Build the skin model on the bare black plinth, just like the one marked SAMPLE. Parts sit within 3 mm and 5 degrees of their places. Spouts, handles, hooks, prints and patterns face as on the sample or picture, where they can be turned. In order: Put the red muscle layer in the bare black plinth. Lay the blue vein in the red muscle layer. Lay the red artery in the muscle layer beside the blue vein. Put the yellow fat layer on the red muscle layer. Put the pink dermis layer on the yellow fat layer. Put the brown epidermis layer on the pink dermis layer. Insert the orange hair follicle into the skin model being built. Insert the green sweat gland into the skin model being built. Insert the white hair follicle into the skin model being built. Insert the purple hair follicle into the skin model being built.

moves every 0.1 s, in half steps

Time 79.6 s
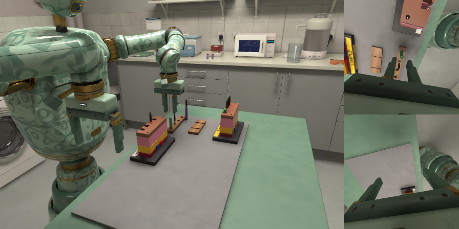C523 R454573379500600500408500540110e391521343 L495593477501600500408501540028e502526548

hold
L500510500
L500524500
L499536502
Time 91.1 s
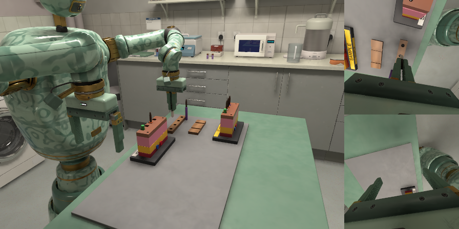C523 R454573379500600500408500540110e391521343 L496590481501600500408501540006e500526554

L465430427
L460438423
L459438420
L459438420
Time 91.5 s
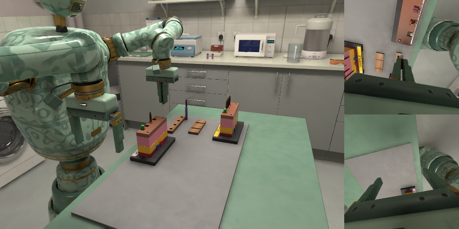C523 R454573379500600500408500540110e391521343 L488576465500600500408500540006e501514537

L459438420
L459440420
L460444423
L463452426
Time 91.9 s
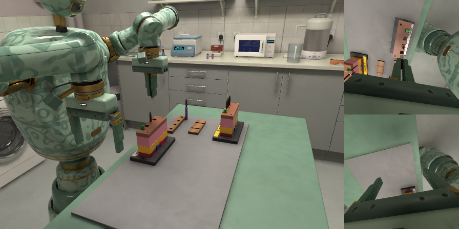C523 R454573379500600500408500540110e391521343 L480564447500600500408500540006e497504519

L467482439
L474516454
L486550473
L495568488
